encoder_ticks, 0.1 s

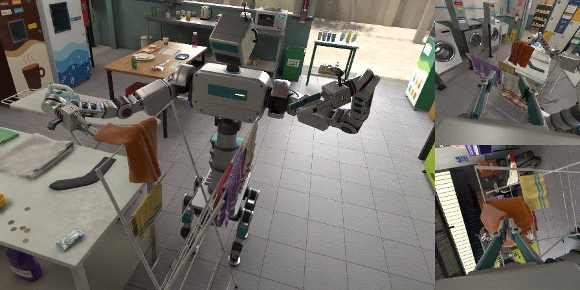R joints 69 35 1 40 149 -140 73, 678 -412 1240, 23 95 -23, -5 -23 -97, 7. L joints 87 68 -36 88 -85 102 -62, 527 368 1448, 42 -81 -41, -90 -43 -7, 60. Torso joints 363. Camera 1616 352 1922, -82 -21 -53, -29 96 7
2835,2449,2054,2503,3746,453,2883,7,3039,2820,1635,3054,1077,3210,1338,60,363

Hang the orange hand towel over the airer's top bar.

2813,2447,2060,2514,3740,461,2869,5,3039,2820,1635,3055,1077,3209,1338,60,363
